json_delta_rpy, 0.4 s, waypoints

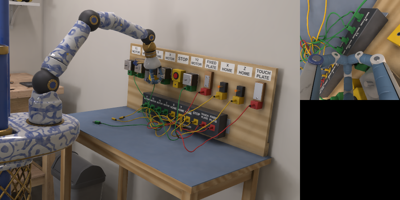R 662 -32 219, 30 0 -96, 96 1 30, 1, tips 0 -12 132, 6 -3 133, -8 -1 133. Base. Camera -686 -1463 582, 66 72 -23, 74 -66 7

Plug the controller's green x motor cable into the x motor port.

{"arm": {"position": {"x": -14.6, "y": -2.3, "z": -3.7}, "rotation": {"roll": 0.1, "pitch": 2.7, "yaw": -5.9}, "grip": 0.00, "thumb": {"thumb_x": 0.0, "thumb_y": 5.6, "thumb_z": -3.9}, "index": {"index_x": -14.0, "index_y": -1.9, "index_z": -9.0}, "middle": {"middle_x": 14.0, "middle_y": -2.1, "middle_z": -8.0}}, "base": {"forward": -0.2, "left": -0.2, "turn_left": 0.0}}
